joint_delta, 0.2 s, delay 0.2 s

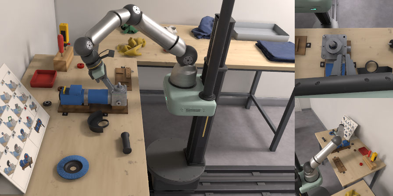R joints 3 53 65 76 -22 96 -125, 442 310 133, -50 -4 -87, -9 100 0, 8. Torso joints 452. Camera 419 1464 847, -11 -83 -55, -99 7 8

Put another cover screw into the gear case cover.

R506506500513498481495497
